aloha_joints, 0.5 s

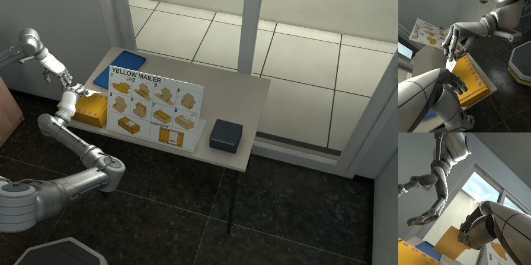R joints 49 11 -67 96 131 75 -95, 676 143 955, 88 13 -47, 46 5 89, 0, tips 17 43 134, 24 54 135, 6 56 135, -11 50 130. L joints 47 46 -31 90 78 -91 -38, 669 294 934, -7 25 -97, -22 94 26, 59, tips 12 -13 134, 25 -88 136, 7 -89 135, -12 -89 131. Torso joints 751. Base. Camera -37 -855 2090, 53 30 -79, 49 -87 -1
[0.823, 0.809, -0.546, 1.568, 1.356, -1.581, -0.666, 0.57, 0.012, -0.013, 0.134, 0.025, -0.088, 0.136, 0.007, -0.089, 0.135, -0.012, -0.089, 0.131, 0.852, 0.191, -1.176, 1.672, 2.293, 1.311, -1.651, 0.00, 0.017, 0.043, 0.134, 0.024, 0.054, 0.135, 0.006, 0.056, 0.135, -0.011, 0.050, 0.130, 0.751, 0.000, 0.000, 0.000]

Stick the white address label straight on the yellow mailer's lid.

[0.950, 0.659, -0.619, 1.406, 1.290, -1.553, -0.639, 0.57, 0.013, -0.014, 0.134, 0.025, -0.088, 0.136, 0.007, -0.088, 0.135, -0.012, -0.089, 0.131, 0.791, 0.160, -1.204, 1.616, 2.213, 1.311, -1.569, 0.00, 0.012, 0.058, 0.128, 0.022, 0.044, 0.132, 0.006, 0.052, 0.133, -0.011, 0.051, 0.130, 0.750, 0.000, 0.000, 0.000]
